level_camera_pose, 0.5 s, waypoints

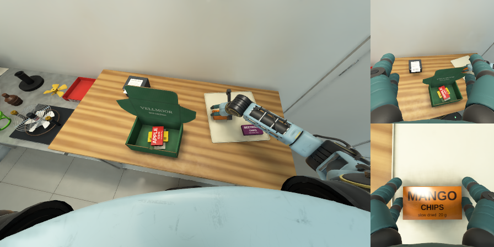R 204 613 429, -3 87 50, 100 0 7, 92, tips 19 -55 131, 19 54 131, -19 56 131, -19 -56 130. L -348 85 217, 40 39 83, 92 -13 -38, 112, tips 19 66 131, 19 -66 131, -19 -66 131, -19 66 131. Base. Head -5 60. Camera 647, 0 87 49, 100 0 0
R551653357497587550600500507092t500500500i500500500m500500500r500500500 L413521304540539583592487462112t500500500i500500500m500500500r500500500 B500500500 E500500

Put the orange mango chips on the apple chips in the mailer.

R543644346495587550600500509093i500500499m500493501r500507502
